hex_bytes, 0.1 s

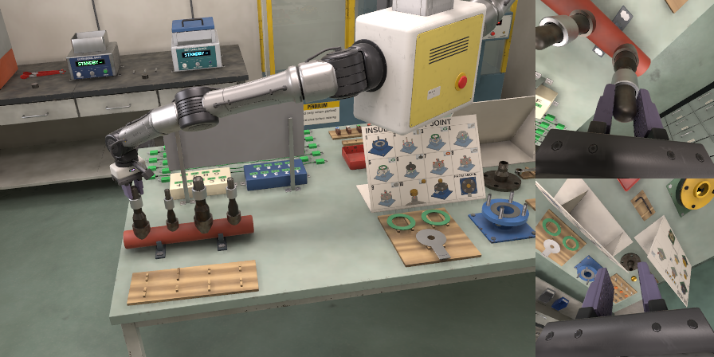R 514 515 1839, 0 100 0, 35 0 94, 34. L -464 823 1398, 1 100 1, -78 1 -62, 26. Base. Camera 1045, -3 50 87, 100 6 0

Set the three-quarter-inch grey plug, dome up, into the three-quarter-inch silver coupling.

800800800800800800A45800800800800800800D18800800800
